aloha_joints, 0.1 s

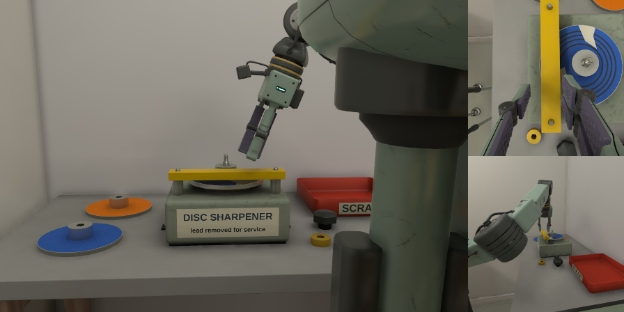R joints 37 108 -59 96 -58 97 -19, 647 197 179, -2 37 -93, 100 3 -1, 42. Torso joints 605. Camera -129 240 304, 98 -1 -18, -1 -100 0
[0.645, 1.886, -1.032, 1.677, -1.007, 1.685, -0.337, 0.35, 0.605]

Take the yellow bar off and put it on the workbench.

[0.597, 1.874, -1.074, 1.675, -1.042, 1.645, -0.336, 0.35, 0.605]
